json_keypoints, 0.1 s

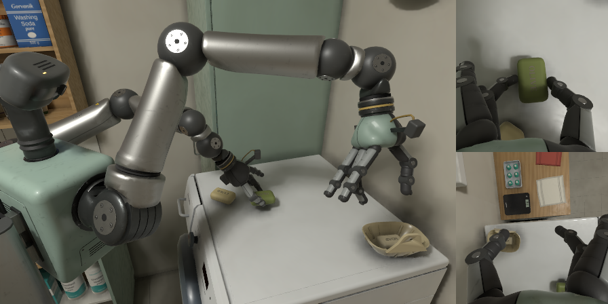R 324 -681 244, -30 -29 -91, -70 71 0, 79, tips 0 -49 145, 23 103 129, 0 48 147, -23 102 130. L 451 -368 46, 32 -54 -77, -86 -51 0, 47, tips 0 34 145, 23 -94 136, 0 -30 146, -23 -89 140. Camera -184 -647 550, 76 47 -45, 51 -86 -3
{"right": {"points": [359.5, -646.4, 353.5, 358.8, -716.7, 244.4, 289.2, -646.2, 244.3], "thumb": [0.0, -49.1, 145.1], "index": [23.0, 102.7, 128.9], "middle": [0.0, 47.7, 147.0], "ring": [-23.0, 102.3, 129.5]}, "left": {"points": [412.1, -302.5, 138.6, 422.3, -385.0, 45.8, 479.6, -350.8, 45.8], "thumb": [0.0, 34.0, 144.5], "index": [23.0, -94.0, 136.2], "middle": [0.0, -30.4, 146.1], "ring": [-23.0, -88.9, 140.0]}}

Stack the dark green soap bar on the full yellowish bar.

{"right": {"points": [359.2, -645.8, 353.8, 358.4, -716.1, 244.7, 289.0, -645.8, 244.6], "thumb": [0.0, -48.8, 145.2], "index": [23.0, 103.0, 128.6], "middle": [0.0, 47.3, 147.0], "ring": [-23.0, 102.1, 129.4]}, "left": {"points": [416.6, -284.1, 167.9, 423.5, -364.2, 75.1, 470.9, -343.2, 75.0], "thumb": [0.0, 14.1, 139.5], "index": [23.0, -86.9, 140.2], "middle": [0.0, -0.7, 136.1], "ring": [-23.0, -89.2, 139.4]}}
